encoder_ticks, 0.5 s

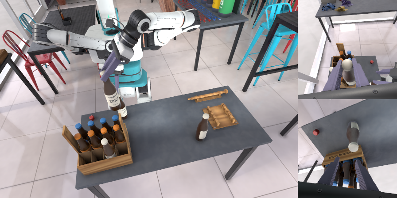R joints 130 7 -100 126 -80 81 130, 331 -18 262, 42 -11 -90, 28 96 1, 48. L joints 137 36 -105 88 -38 64 -21, 476 23 505, 21 -66 -72, -95 -31 1, 29. Torso joints 352. Base. Camera 1031 239 936, -68 -5 -73, 1 100 -7
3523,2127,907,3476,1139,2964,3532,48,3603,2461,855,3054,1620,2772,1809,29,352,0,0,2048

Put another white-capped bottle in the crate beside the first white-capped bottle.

3521,2058,921,3447,1169,2970,3596,48,3514,2251,835,2818,1605,2723,1795,0,352,0,0,2048
